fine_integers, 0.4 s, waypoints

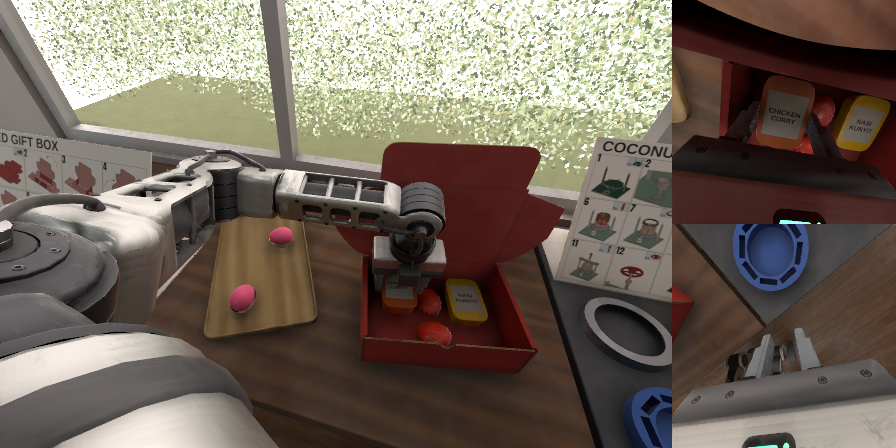R 372 -236 148, 18 0 -98, 0 -100 0, 31. L 447 202 61, 14 10 -99, 60 -80 1, 65. Base. Head 42 40. Camera 104 56 514, 57 51 -65, 66 -75 0
37202,-23590,14761,-31267,18,-2760,3072,44737,20235,6058,-29285,-9677,-2519,6458,0,0,0,7248,7044

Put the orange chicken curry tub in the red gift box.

37221,-23680,14782,-31263,24,-2762,3072,44769,20340,3540,-29279,-9673,-2604,5862,4,3,2,7243,7045
